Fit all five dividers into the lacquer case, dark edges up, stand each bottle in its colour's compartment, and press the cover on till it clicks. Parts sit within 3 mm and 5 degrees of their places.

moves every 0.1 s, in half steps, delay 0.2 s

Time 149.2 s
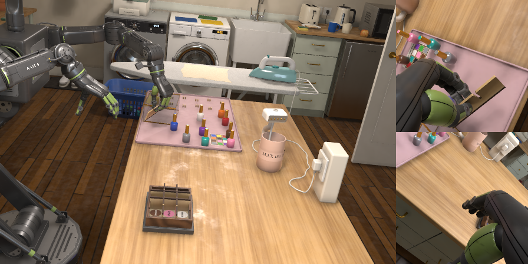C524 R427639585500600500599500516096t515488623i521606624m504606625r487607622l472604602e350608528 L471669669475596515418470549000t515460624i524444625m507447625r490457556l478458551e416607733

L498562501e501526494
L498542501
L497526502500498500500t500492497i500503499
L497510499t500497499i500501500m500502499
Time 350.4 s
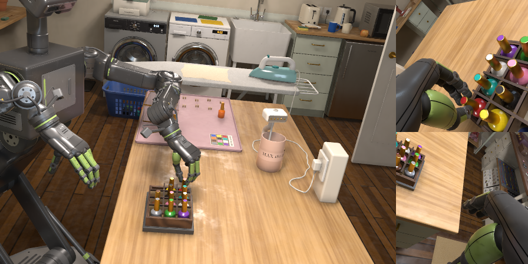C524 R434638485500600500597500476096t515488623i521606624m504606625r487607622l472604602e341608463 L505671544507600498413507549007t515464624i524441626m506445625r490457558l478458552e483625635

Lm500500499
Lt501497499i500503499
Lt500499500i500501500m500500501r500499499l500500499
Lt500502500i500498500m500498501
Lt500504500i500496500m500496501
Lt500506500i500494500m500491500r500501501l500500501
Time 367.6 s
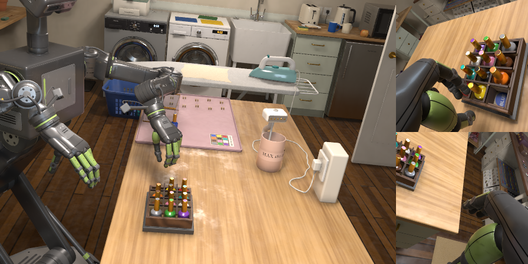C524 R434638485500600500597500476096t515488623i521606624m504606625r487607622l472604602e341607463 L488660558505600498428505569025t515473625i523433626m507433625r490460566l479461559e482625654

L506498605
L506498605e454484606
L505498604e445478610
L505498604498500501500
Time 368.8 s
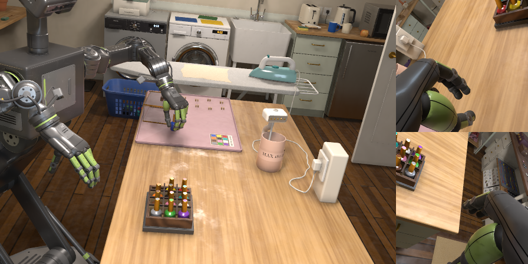C524 R434638485500600500597500476096t515488623i521606624m504606625r487607622l472604602e341608463 L491659626505600496428506570025t515473625i523433626m507433625r490460566l479461559e434611714

L501498602
L502500603500500500500e420480513
L502502603e432492509
L501504602e444500505
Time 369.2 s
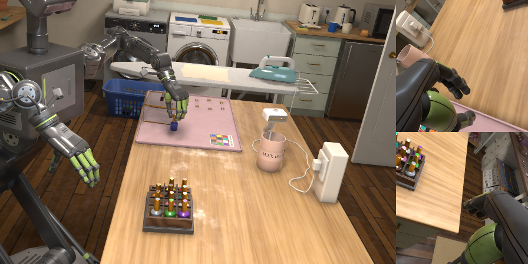C524 R434638485500600500597500476096t515488623i521606624m504606625r487607622l472604602e341608463 L491659652505600496428506569025t515473625i523433626m507433625r490460566l479461559e414605718

L501506602500500500500
L501512597
L502520587500502500500
L502522565
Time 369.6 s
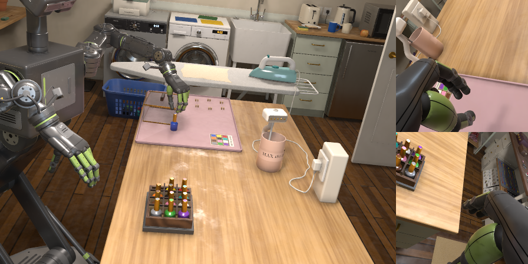C524 R434638485501600500597500476096t515488623i521606624m504606625r487607622l472604602e341607463 L491661675505600495428507569025t515473625i523433626m507433625r490460566l479461559e403605719

L501522538
L502518518
L500508504
hold
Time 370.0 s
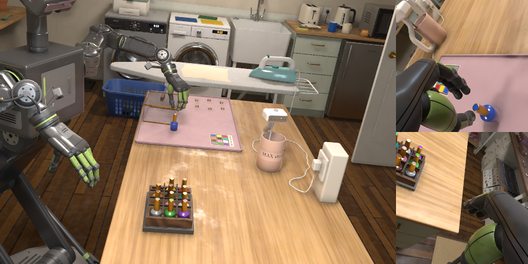C524 R434638485501600500597500476096t515488623i521606624m504606625r487607622l472604602e341607463 L491666684505600495429507570025t515473625i523433626m507433625r490460566l479461559e402607719

hold
hold
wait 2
L502500496
L503500493
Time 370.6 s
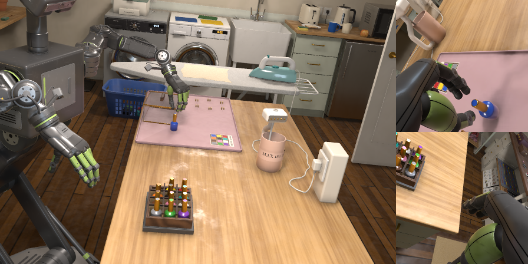C524 R434638485501600500597500476096t515488623i521606624m504606625r487607622l472604602e341607463 L491666685505600495429507570025t515473625i523433626m507433625r490460566l479461559e402607719

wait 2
L500498500
hold
L499504498
L498510494500498500500
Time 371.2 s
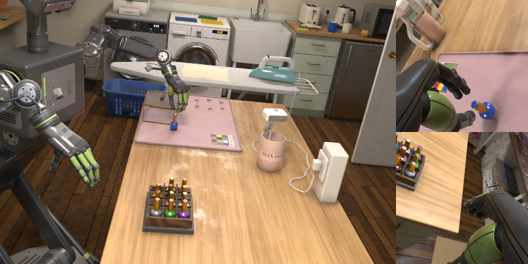C524 R434638485500600500597500476096t515488623i521606624m504606625r487607622l472604602e341607463 L492666684505600495429507570025t515473625i523433626m507433625r490460566l479461559e402607719

L498520494
L500526496t500498500i500502500m500503500
L501526497t501494499i500504499m500502499r500500499
L502518499t500498500i500502500m500502500r499500500
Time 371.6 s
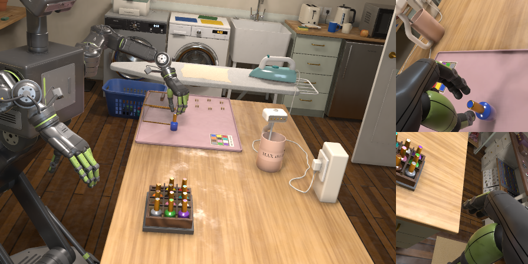C524 R434638485501600500597500476096t515488623i521606624m504606625r487607622l472604602e341607463 L491671683505600495428507569023t515472625i523434626m507434625r490460566l479461559e403607719

L499510498
hold
hold
Lt500496500i500505500m500504500
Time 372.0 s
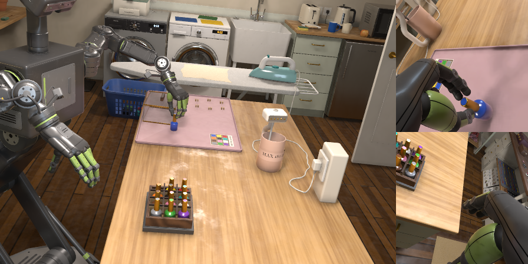C524 R434638485500600500597500476096t515488623i521606624m504606625r487607622l472604602e341607463 L491674683505600495428507569020t515471625i523436626m507435625r490460566l479461559e403607719

Lt500494500i500507500m500505500
Lm500505500
Lt500498499i500503499m500501499
L502498499t501493497i499505498m500503498r500499499l500500499
Lt501489496i499506497m499504498r500500497l500500497
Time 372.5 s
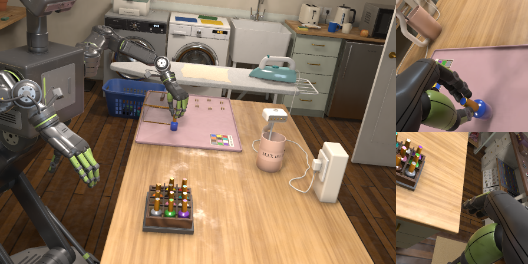C524 R434638485501600500597500476096t515488623i521606624m504606625r487607622l472604602e341607463 L491674683505600495428507569011t515466625i524441626m507440625r490460566l479461559e403607719

Lt501491497i499505498l501500497
L500490500t501492498i499506498r500500497
L499480498t502490497i499507498m500503499r500500497l501499498
L499470498t502488497i499508498m500503499l500500498
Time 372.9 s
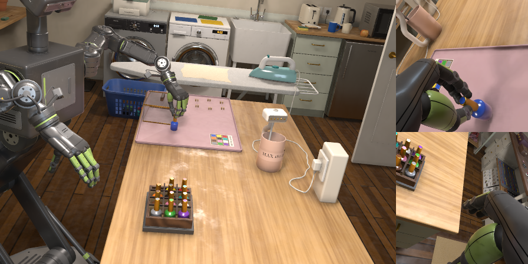C524 R434638485500600500597500476096t515488623i521606624m504606625r487607622l472604602e341607463 L491673683505600495428507569007t514464623i524441625m506442624r490460563l479461557e403607719

L499466498r500500497l500500498
L500476500m500504498r500499497l500500498
L500490500i498509497l500499498
Lt502490497m500504499r500499497l500499498
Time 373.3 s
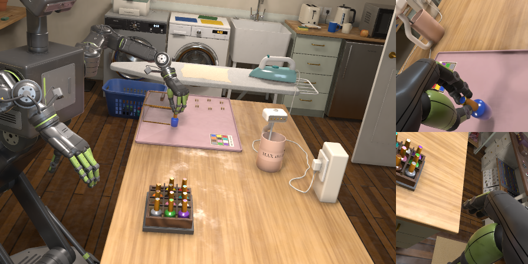C524 R434638485501600500597500476096t515488623i521606624m504606625r487607622l472604602e341607463 L491667683505600495428507569006t515463624i525441626m506443624r490460560l479460554e402606719

Lt502491497m500503499r500499498l500499498
L502498499t502492497i498508497m500502499r500499498
L501488497i498507497m500502499r500499499l500499499
L500476496t502492498i498507498m500501500r500499499l500499499
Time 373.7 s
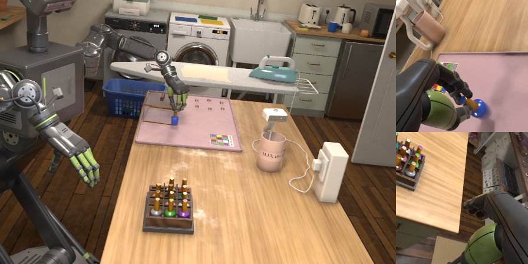C524 R434638485500600500597500476096t515488623i521606624m504606625r487607622l472604602e341607463 L491667683505600495428507569006t515464624i524442626m506443624r490459557l478459552e402606719

L499456484t502491498r500498499
L498440468t502489497i498508498m500503499
L499438443t502490497m500503499
L500446419t502492498i499507498m500502499e523496499
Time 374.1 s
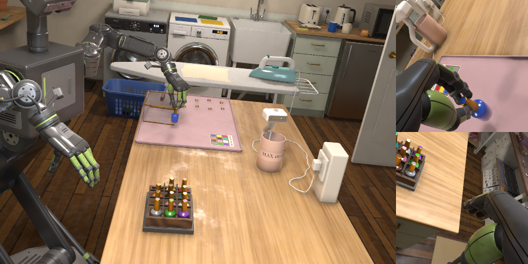C524 R434638485500600500597500476096t515488623i521606624m504606625r487607622l472604602e341607463 L491660681505600495428507569007t515464624i524442626m506443624r490457556l478458551e401605719

L500462405t502494498i499506498m500501499e533498500
L500474400t502495499i499505498e547502498
L500484397m501500500r500501501l501501501
L499492396t501495499r500501502l501501502
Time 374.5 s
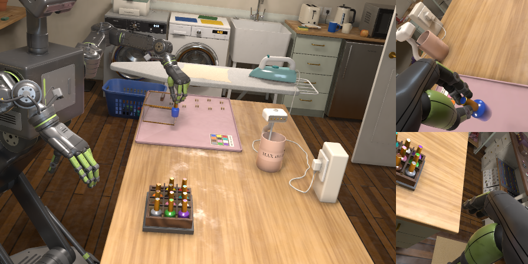C524 R434638485501600500597500476096t515488623i521606624m504606625r487607622l472604602e341608463 L491649660505600496428507569007t515465624i524442626m506443624r490457556l478458551e409604719

L498496397
L498496397r500500502
L499498398m499500500
L497498400t501496499l500500501
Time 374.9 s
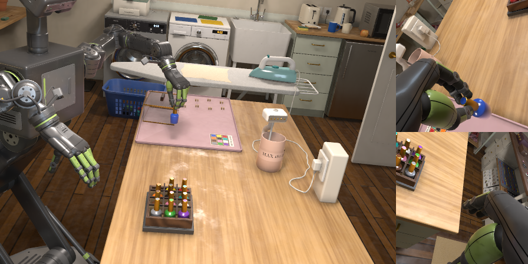C524 R434638485500600500597500476096t515488623i521606624m504606625r487607622l472604602e341608463 L491648640505600496428507569008t515465625i524442626m507443624r490458558l478459553e426607716

L496498398r500501501
L496498398
L495498396500502500500
L493498397e598526415
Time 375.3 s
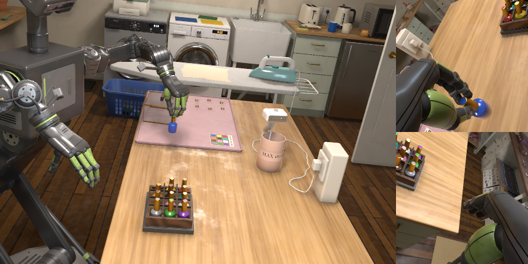C524 R434638485500600500597500476096t515488623i521606624m504606625r487607622l472604602e341608463 L491648615505600495428507569008t515465625i524442626m506443624r490458559l478459554e449616706

L493498397500500500500
L491496398t502495498
L490498399
L491498401t502494498m500501499
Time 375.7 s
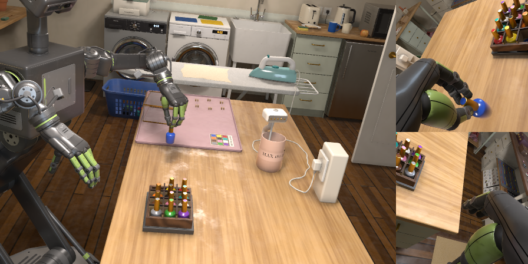C524 R434638485500600500597500476096t515488623i521606624m504606625r487607622l472604602e341608463 L490648591505600496428506569008t515465625i524442626m506443624r490459559l478459554e470621685

L490498399t502492498i499506498m500502499r499499499
L490496399t502489496i498508497m500503498r499499498l500500499
L490498399t502486495i498509496m500504498l500499498e529494393
L491498401r500499498
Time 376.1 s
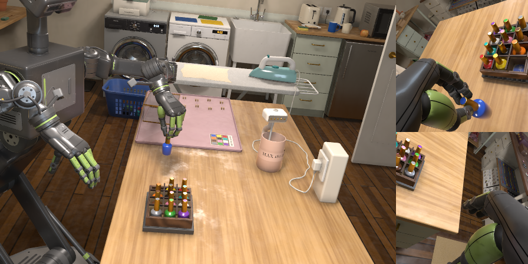C524 R434638485500600500597500476096t515488623i521606624m504606625r487607622l472604602e341608463 L488648571505600496428506569007t515465624i524442626m506443624r490458559l478459554e481624661

L491498408t502485495i498510496m500505498r500499498
L492498417t502483494i498512496m500506498
L492500441498500501500t503482494
L495502467i497512496m500506497l501500499
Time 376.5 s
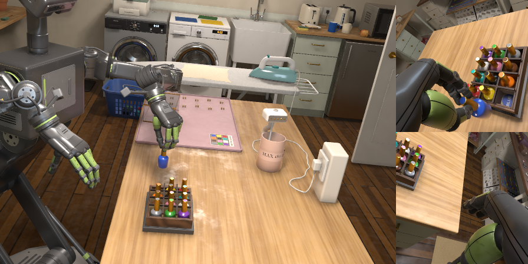C524 R434639484500600500597500476096t515488623i521606624m504606625r487607622l472604602e341608463 L487649550505600496428506569006t515464624i524442625m506444623r490457557l478458552e483622639

L499500487t502485495i497511496m500505498
Lt501492498i497507498m500502499l500500499
Lt501493498i498507498m500501499
Lt501494498i498506498
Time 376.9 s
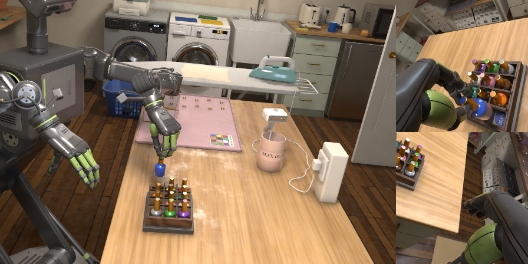C524 R434638485500600500597500476096t515488623i521606624m504606625r487607622l472604602e341608463 L486649542504600496428506569005t515463624i524442626m506444624r490457556l478458551e483623634

Lt501494498m500500499
Ll501500501
L498498504r500500501
L497498507t501491498i499507498m500501500
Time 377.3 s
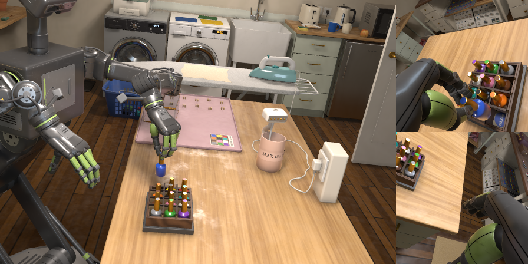C524 R434638484500600500597500476096t515488623i521606624m504606625r487607622l472604602e341608463 L486649542504600495428506569007t515465624i524442626m506443623r490457556l478458551e483623634

Lt502490497i499508497m500502500
Lr500500499
Lt502492497
Lt501493498i498507498l500500499
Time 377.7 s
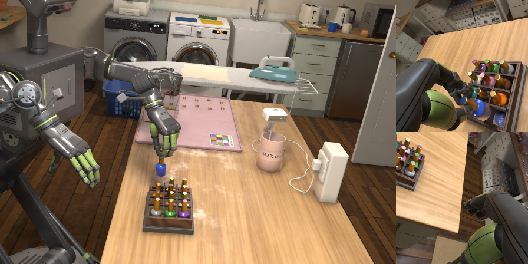C524 R434638485500600500597500476096t515488623i521606624m504606625r487607622l472604602e341608463 L486649543504600495428506569006t515464624i524442626m506443624r490457557l478458551e483623635

L499500503m500501499
L499512503
L498528504
L498542504498500501500t502493498i499506498m500501500
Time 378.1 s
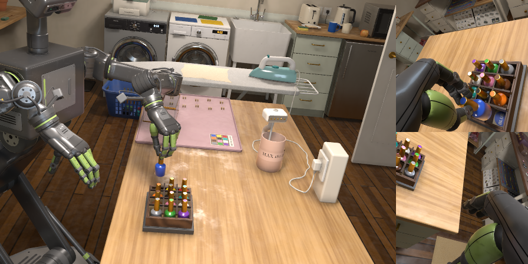C524 R434638484500600500597500476096t515488623i521606624m504606625r487607622l472604602e341608463 L486650543504600495428506569007t515465624i524442626m506444624r490457556l478458551e483623635

L498550504
L499546503e497522509
L500538504l501500501
L500540504
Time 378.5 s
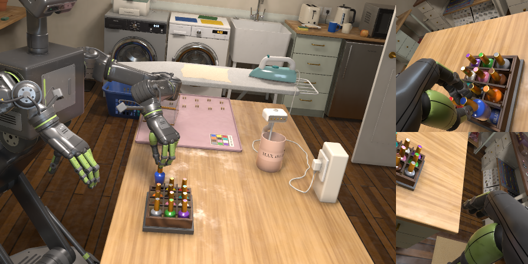C524 R434638485500600500597500476096t515488623i521606624m504606625r487607622l472604602e341608463 L486661543504600495428506569007t515465624i524442626m506444624r490457556l478458551e482629637

L499542503t501494499r500500501
L501536502
L499524503m500500499
L498510504t501495498i499505498m500499500l500501501
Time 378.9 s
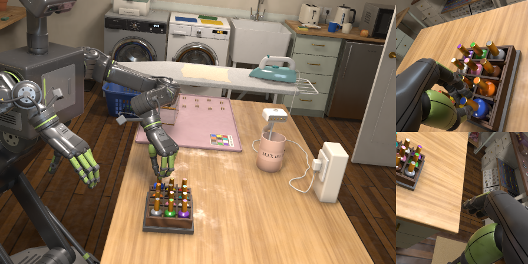C524 R434638485500600500597500476096t515488623i521606624m504606625r487607622l472604602e341608463 L486670543504600495428506569007t515465625i524442626m506444624r490457557l478458551e481634638

L498504504i499504498r500501501
L499504503500500500500t501494498i499505498
Lt501492498i498507498m500502500
Lt501494498i499505498
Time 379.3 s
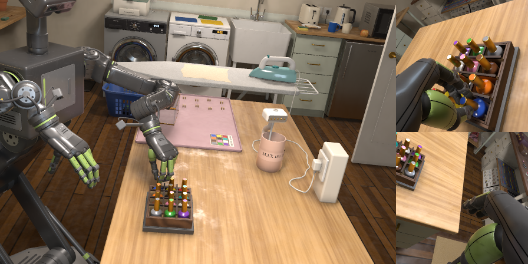C524 R434638485501600500597500476096t515488623i521606624m504606625r487607622l472604602e341608463 L486671543504600494428507569007t515465624i524442626m506443624r490458557l478459552e481635638

Lt500499500i500501500m500501500
Lt500502500i500498500m500498500
Lt500504500i500496500m500495500
Lt500505500i500495500m500494500
Lm500497500
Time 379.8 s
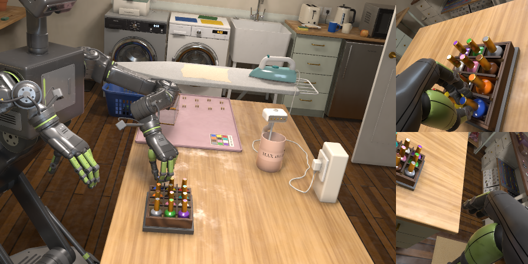C524 R434639484500600500597500476096t515488623i521606624m504606625r487607622l472604602e341608463 L486672543504600494428507569011t515467624i524440626m506441624r490458558l478459552e481635638

Lt500502500i500497500m500499500r500500501l500500501
Lm500499501r500500502l501501504
L499494503m500498501l500501503
L499484503r500503504l500500503
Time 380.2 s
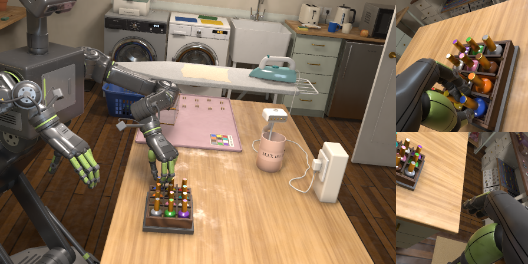C524 R434638485500600500597500476096t515488623i521606624m504606625r487607622l472604602e341608463 L486672543504600495428507569018t515470624i524436626m506438625r490458559l478460554e481635638

L499470503i499500500r500502504l500500503
L498452501l501500502
L497444502r500500502
L498452504r500500502l500500501e507470496
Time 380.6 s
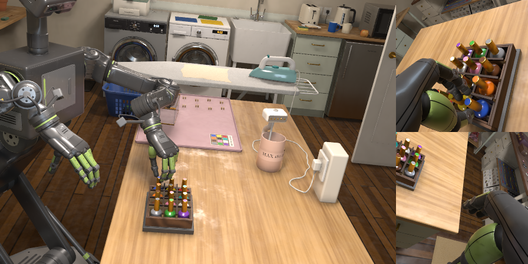C524 R434638485500600500597500476096t515488623i521606624m504606625r487607622l472604602e341608463 L486664543504600494428507569019t515470624i523436626m506436625r490460563l478460558e482632638

L499468503
Ll500500501
Lr500499501
hold
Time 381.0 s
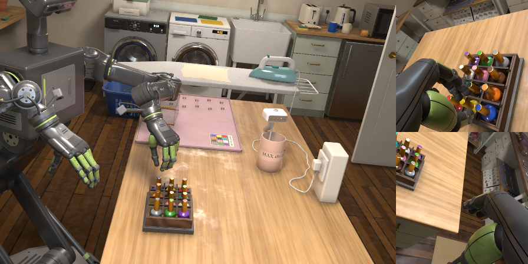C524 R434638485500600500597500476096t515488623i521606624m504606625r487607622l472604602e341608463 L486659543504600494428507569019t515470624i523436626m506436625r490460565l478460558e483628637

Ll501501501
Lt500501500i500499500m500499500
Lt500507502i501492502m500495501r500501502
Lt500520503i500478503m500484503r500504515l501502508
Lt500533501i498466500m499475503r498485543l500497531
Lt500534497i497468496m498465499r496450554l496469547
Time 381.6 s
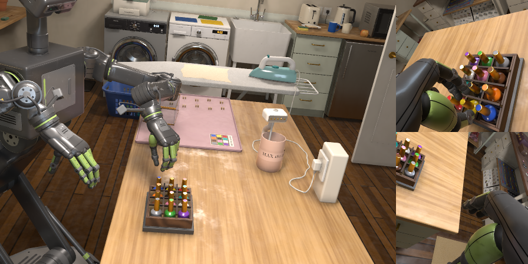C524 R434638485500600500597500476096t515488623i521606624m504606625r487607622l472604602e341608463 L486659543504600494428507569043t515482627i524421628m506427627r490463575l480463564e483628637

Lt500524496i497479496m498473498r497434539l492441537
Lm498482497r499453515l492439513
Lr501478499l497465497
Lm500498499r501490498l500485494
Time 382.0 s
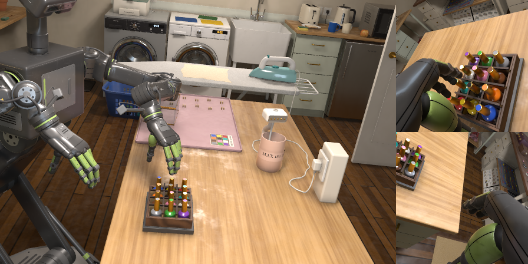C524 R434638484500600500597500476096t515488623i521606624m504606625r487607622l472604602e341608463 L486659543504600494428507569096t515511623i521394624m504395626r487402623l472405607e483628637

L499494506t500491501i500513501m500508500r500504499l501508503
L501488513t500489501i500516501m500512500r500510499l500507503
L506482527500498500500t500485501i500514501m500512500l500507503
L512480552500494500500t500488500i500512500m500512500r500511500l500509502
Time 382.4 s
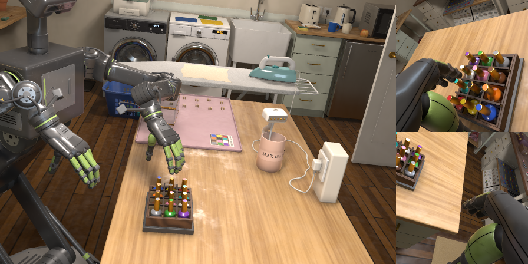C524 R434639484500600500597500476096t515488623i521606624m504606625r487607622l472604602e341608463 L486657545504600495428507569082t515503624i521408625m504403625r488406622l472406607e483627638

L519482573500492500500t500488500i500512500m500512500r500512500l500517502
L524486592500490500500t500487500i500511500m500512500r500512500l500516501
L526490600500490500500t500488500i500512500m500512500r500512500l500513500e488488591
L526492600500490500500t500489500i500512500m500512500r500512500l500505500
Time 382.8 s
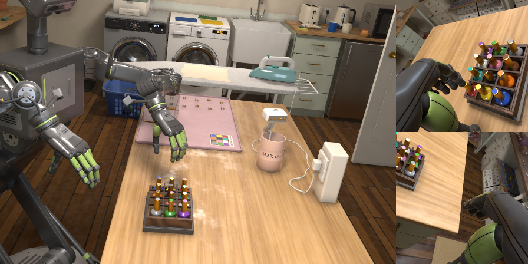C524 R434638485500600500597500476096t515488623i521606624m504606625r487607622l472604602e341608463 L490654559504600495424507565057t515490624i521420625m504415625r488418621l472421609e482626651

L526494600501488502500t500491500i500505500m500512500r500510500l500505500
L524498599501488502500t500492500i500505500m500505500r500505500
L525498601502490499500t500497500m500505500r500503500
L525498601502490499500t500501500i500501500m500501500
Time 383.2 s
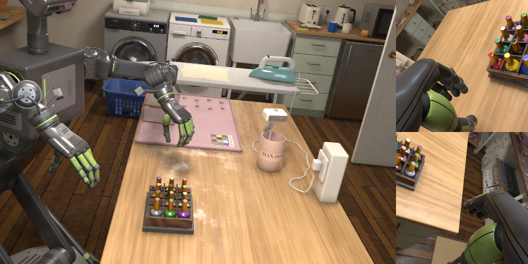C524 R434638485500600500597500476096t515488623i521606624m504606625r487607622l472604602e341608463 L497654583505600495418506557033t515477625i521430626m504429625r488430622l472429609e476625673

L522498600500490500500t501495499i500504499m500504499
L519498602500488500500t500498500i500501500m500501500
L514498603501488502500t501492498i500504499m500502499
L510498603501488502500t500501500i500499500m500500501
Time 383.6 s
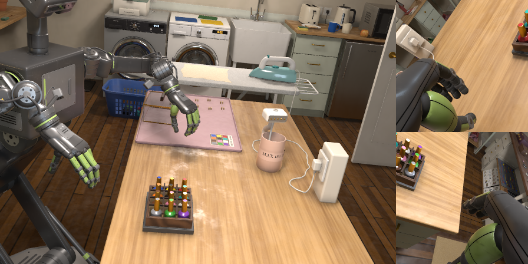C524 R434638485500600500597500476096t515488623i521606624m504606625r487607622l472604602e341608463 L502653606505600496414507550027t515474624i521433625m504431625r488431621l472429609e464622692

L505498604500488500500
L501498604500488500500
L498498604500490500500
L494498601500490500500
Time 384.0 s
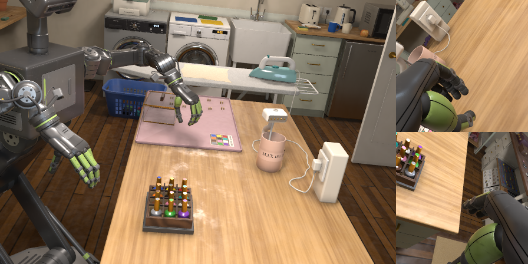C524 R434638485500600500597500476096t515488623i521606624m504606625r487607622l472604602e341608463 L502653629505600496410506543028t515475624i521432625m504431626r488431621l472429609e446616708

L491498601501488502500
L487498601503488501500e409464528
L483498602502488499500e404468521
L477498601500488500500e404468514
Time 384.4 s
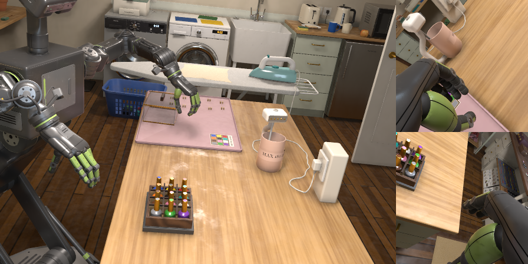C524 R434638485500600500597500476096t515488623i521606624m504606625r487607622l472604602e341608463 L501653649505600498407506536028t515475624i521432625m504432626r488431621l472429609e425607717

L474498600500488500500e406472509
L472500597500488500500e413478502
L468500594501488502500
L465498597501488502500
